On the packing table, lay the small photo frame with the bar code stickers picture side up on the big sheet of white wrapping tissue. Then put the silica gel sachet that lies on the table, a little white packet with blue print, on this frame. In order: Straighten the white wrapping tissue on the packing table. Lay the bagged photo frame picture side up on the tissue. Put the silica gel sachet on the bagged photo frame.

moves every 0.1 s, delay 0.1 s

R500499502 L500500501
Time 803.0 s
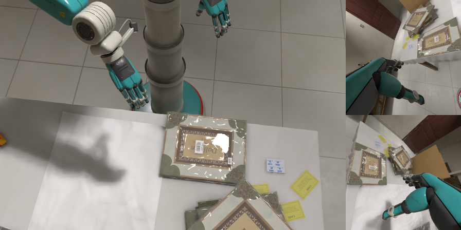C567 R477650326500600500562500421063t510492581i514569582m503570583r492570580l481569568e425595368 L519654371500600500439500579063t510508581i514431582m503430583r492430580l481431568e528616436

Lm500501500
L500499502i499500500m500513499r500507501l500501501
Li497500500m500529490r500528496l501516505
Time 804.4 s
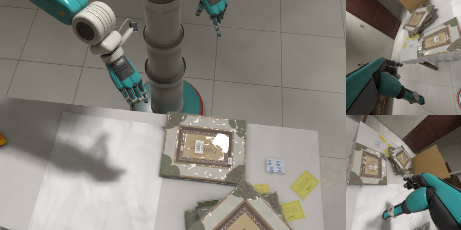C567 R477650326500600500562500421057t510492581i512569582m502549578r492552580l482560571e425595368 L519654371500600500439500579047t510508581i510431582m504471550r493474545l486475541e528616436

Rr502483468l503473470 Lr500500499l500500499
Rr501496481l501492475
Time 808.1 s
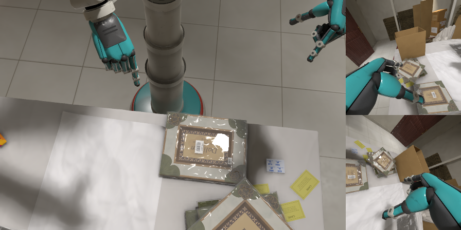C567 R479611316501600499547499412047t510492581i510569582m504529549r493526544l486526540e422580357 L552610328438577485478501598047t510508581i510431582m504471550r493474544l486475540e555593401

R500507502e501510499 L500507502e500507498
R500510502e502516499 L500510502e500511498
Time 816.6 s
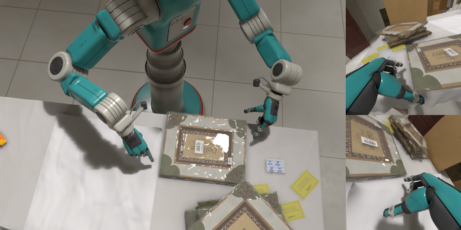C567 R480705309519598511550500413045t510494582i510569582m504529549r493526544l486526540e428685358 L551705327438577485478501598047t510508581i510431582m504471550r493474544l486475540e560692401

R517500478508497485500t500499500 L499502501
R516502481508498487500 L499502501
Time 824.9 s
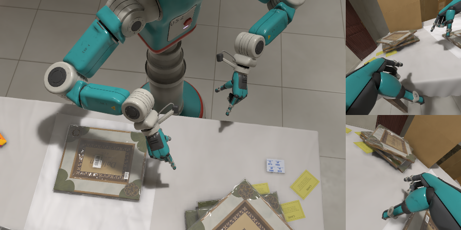C567 R498694304537593501515495401047t510492581i510569582m504529549r493526544l486526540e432672343 L533696341446580476470508595046t510507581i510431582m504471550r493474544l486475540e577674410

R557500508501508495500 L533499522499498496500
R558500506501508495500 L533499522499497496500
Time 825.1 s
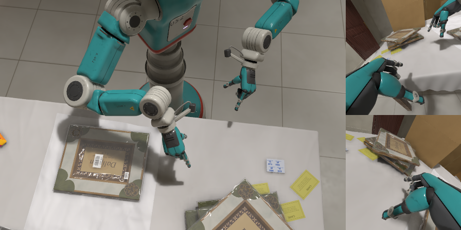C567 R509694305540592500509496400047t510492581i510569582m504529549r493526544l486526540e442680340 L539696345449582474469510594046t510507581i510431582m504471550r493474544l486475540e579672415

R557500503501509495500 L533500522499497497500
R555500499501509494500 L533500522499498497500
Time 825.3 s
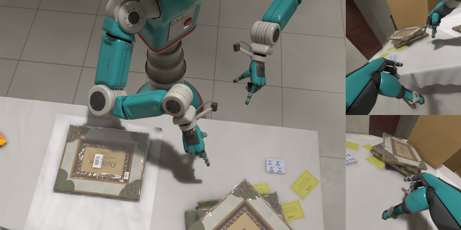C567 R521695306543590498503497400047t510492581i510569582m504529549r493526544l486526540e455686337 L547696349451583472467512594046t510507581i510431582m504471550r493474544l486475540e581670423

R555502497501509494500 L532500522499498496500
R555504495501508495500 L532500522500497496500
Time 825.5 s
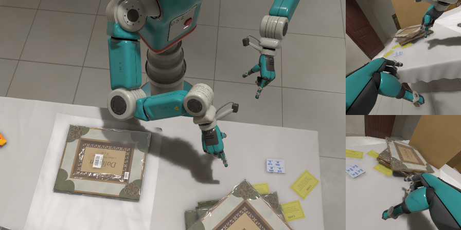C567 R533695305547588496496498400047t510492581i510569582m504529549r493526544l486526540e467688336 L554696353454584471466513593046t510507581i510431582m504471550r493474544l486475540e582668430

R554506494500506497500 L532500522500497496500
R553509492e549482507 L532500521499498496500
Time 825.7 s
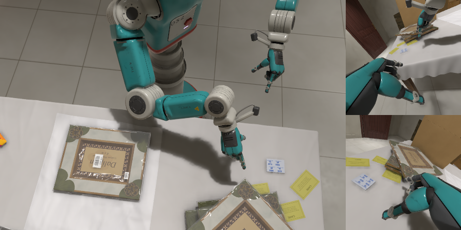C567 R545696304549587494490498401047t510492581i510569582m504529549r493526544l486526540e479687337 L561696358457585470464514592046t510507581i510431582m504471550r493474544l486475540e582665436

R546512492500500499500e542479508 L527500519499498497500
R536513492 L522500516499498497500
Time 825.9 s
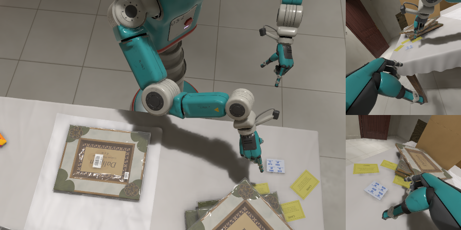C567 R556698302549587493489498401047t510492581i510569582m504529549r493526544l486526540e489684339 L568697362459586469463516592046t510507581i510431582m504471550r493474544l486475540e581663442

R523514494 L516499512
R513513496 L511499509500499498500
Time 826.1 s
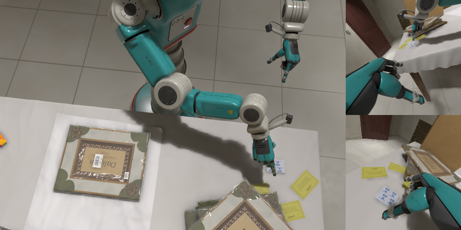C567 R563701300549587493489498401047t510492581i510569582m504529549r493526544l486526540e497680341 L573697365461586468462517591046t510507581i510431582m504471550r493474544l486475540e580661445

R505508498 L505499505
hold
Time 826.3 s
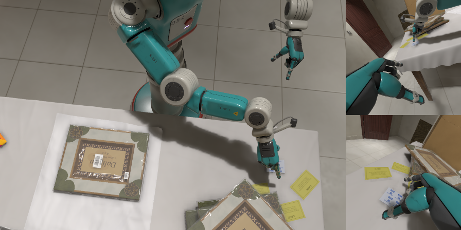C567 R566704299549587493489498401047t510492581i510569582m504529549r493526544l486526540e501678343 L575697367462587467462518591046t510507581i510431582m504471550r493474544l486475540e579661447

R498500500 L499500500
hold
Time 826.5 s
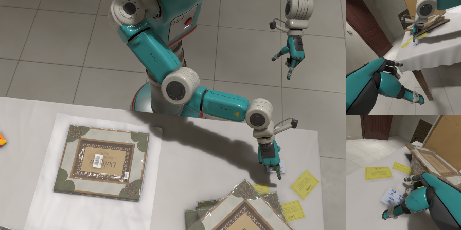C567 R566704299549587493489498401047t510492581i510569582m504529549r493526544l486526540e502678343 L575697367463587467462518591046t510507581i510431582m504471550r493474544l486475540e579661448

hold
R498503501t500508501i500495501 L498499500
